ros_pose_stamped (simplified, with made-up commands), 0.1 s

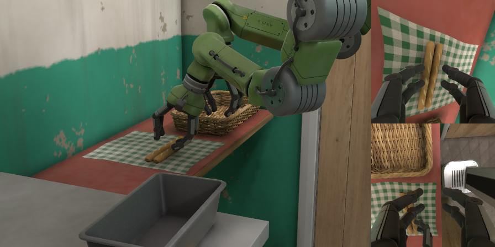R 355 -129 99, 0 0 -100, -100 7 0, 37, tips 18 -27 147, 18 26 146, -18 26 146, -18 -27 147. L 446 13 50, 44 5 -89, 89 12 45, 34, tips 18 25 147, 18 -25 147, -18 -25 146, -18 25 146. Base. Camera -115 1181 452, 39 -88 -27, -92 -40 -2
right_pose: {position: {x: 0.3552, y: -0.1291, z: 0.0988}, orientation: {x: 0.683, y: -0.731, z: 0.001, w: 0.000}}
right_gripper: {position: 0.0373}
right_thumb: {thumb_x: 0.0184, thumb_y: -0.0269, thumb_z: 0.1466}
right_index: {index_x: 0.0184, index_y: 0.0265, index_z: 0.1465}
right_middle: {middle_x: -0.0184, middle_y: 0.0265, middle_z: 0.1465}
right_ring: {ring_x: -0.0184, ring_y: -0.0266, ring_z: 0.1466}
left_pose: {position: {x: 0.4461, y: 0.0131, z: 0.0496}, orientation: {x: 0.642, y: 0.732, z: 0.170, w: 0.154}}
left_gripper: {position: 0.0338}
left_thumb: {thumb_x: 0.0183, thumb_y: 0.0252, thumb_z: 0.1467}
left_index: {index_x: 0.0184, index_y: -0.0246, index_z: 0.1466}
left_middle: {middle_x: -0.0184, middle_y: -0.0251, middle_z: 0.1463}
left_ring: {ring_x: -0.0184, ring_y: 0.0246, ring_z: 0.1465}
base: {forward: 0.0000, left: 0.0000, turn_left: 0.000}

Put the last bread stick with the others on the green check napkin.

right_pose: {position: {x: 0.3554, y: -0.1288, z: 0.0988}, orientation: {x: 0.683, y: -0.731, z: 0.000, w: 0.001}}
right_gripper: {position: 0.0376}
right_index: {index_x: 0.0184, index_y: 0.0274, index_z: 0.1467}
right_middle: {middle_x: -0.0184, middle_y: 0.0274, middle_z: 0.1467}
right_ring: {ring_x: -0.0184, ring_y: -0.0265, ring_z: 0.1468}
left_pose: {position: {x: 0.4549, y: 0.0478, z: 0.0559}, orientation: {x: 0.585, y: 0.781, z: 0.177, w: 0.132}}
left_thumb: {thumb_x: 0.0183, thumb_y: 0.0250, thumb_z: 0.1460}
left_index: {index_x: 0.0184, index_y: -0.0247, index_z: 0.1459}
left_middle: {middle_x: -0.0184, middle_y: -0.0253, middle_z: 0.1462}
left_ring: {ring_x: -0.0184, ring_y: 0.0248, ring_z: 0.1464}
base: {forward: 0.0002, left: -0.0001, turn_left: 0.000}
